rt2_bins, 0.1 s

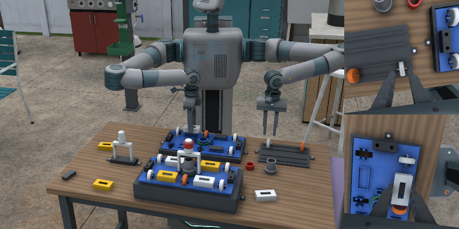R 379 -91 75, 0 0 -100, -98 18 0, 40. L 438 269 86, 0 0 -100, -18 -98 0, 32. Base. Camera 2129 25 994, -89 -11 -44, -10 99 -4

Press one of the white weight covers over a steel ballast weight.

0 128 128 128 128 128 128 196 128 128 128 128 128 128 192 128 128 128
